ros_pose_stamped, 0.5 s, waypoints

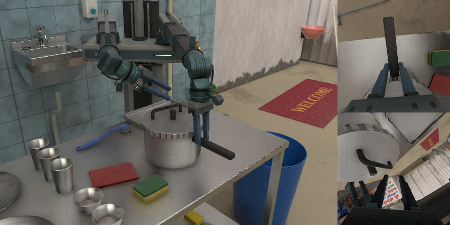R 789 212 1047, -35 76 -55, -85 -1 53, 32. L 931 336 941, 8 8 -99, 70 -71 0, 28. Camera 1864 273 1455, -91 -5 -41, -5 100 0
right_pose: {position: {x: 0.7886, y: 0.2120, z: 1.0470}, orientation: {x: -0.538, y: 0.696, z: 0.462, w: 0.109}}
right_gripper: {position: 0.0323}
left_pose: {position: {x: 0.9315, y: 0.3360, z: 0.9408}, orientation: {x: -0.924, y: -0.379, z: -0.051, w: 0.021}}
left_gripper: {position: 0.0280}

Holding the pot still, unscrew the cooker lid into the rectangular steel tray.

right_pose: {position: {x: 0.7887, y: 0.2117, z: 1.0472}, orientation: {x: -0.097, y: 0.874, z: 0.454, w: -0.145}}
left_pose: {position: {x: 0.9315, y: 0.3364, z: 0.9408}, orientation: {x: -0.925, y: -0.376, z: -0.052, w: 0.021}}
left_gripper: {position: 0.0000}
